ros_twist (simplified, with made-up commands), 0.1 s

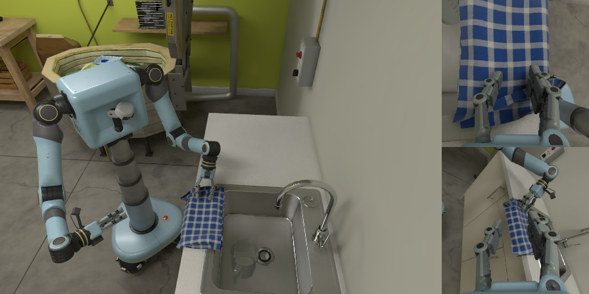R 474 -208 1058, -19 95 -25, 55 31 77, 41. L 532 149 931, 30 -47 -83, -73 -68 12, 43. Camera 1243 -340 2031, -56 47 -68, 65 76 -1

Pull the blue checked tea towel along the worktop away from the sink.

right_twist: {linear: {x: 0.000, y: 0.000, z: 0.000}, angular: {x: 0.00, y: 0.00, z: 0.00}}
right_gripper: {position: 0.041}
left_twist: {linear: {x: -0.070, y: 0.070, z: -0.001}, angular: {x: 0.00, y: 0.00, z: 0.00}}
left_gripper: {position: 0.043}
